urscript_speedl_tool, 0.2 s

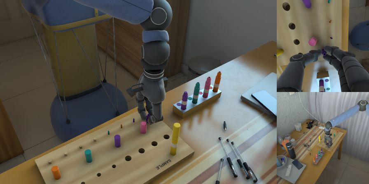R 41 637 640, -3 100 5, -42 -5 91, 3, tips 0 -13 176, 15 13 178, -15 12 178. Base. Camera 686, 0 64 77, 100 0 0

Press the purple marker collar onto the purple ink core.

speedl(in_tool([-0.035, 0.008, -0.093, -0.01, 0.00, -0.04]), a=5)
rq_move(255)
set_thumb([0.000, 0.000, 0.000])
set_index([0.000, 0.000, 0.000])
set_middle([0.000, -0.005, 0.004])
set_base([0.000, 0.000, 0.00])
